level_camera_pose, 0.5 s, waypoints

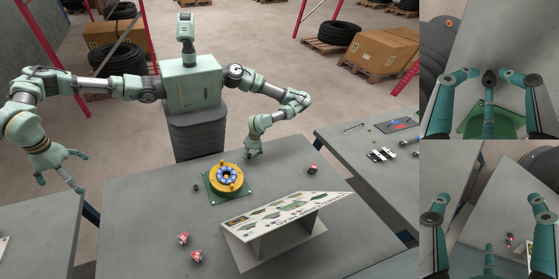R -480 549 347, 0 100 0, 95 0 30, 142, tips 0 -82 147, 71 41 147, -71 41 147. L 222 823 656, 0 100 0, 98 0 -21, 41, tips 0 29 147, 25 -14 146, -25 -14 147. Base. Camera 1702, 0 73 69, 100 0 0
R380637337500600500595500530142t500500500i500500500m500500500 L555706414500600500598500479041t500500500i500500500m500500500 B500500500

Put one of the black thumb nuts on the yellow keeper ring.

L555706414500600500598500479022t500488500i493503500m508505500
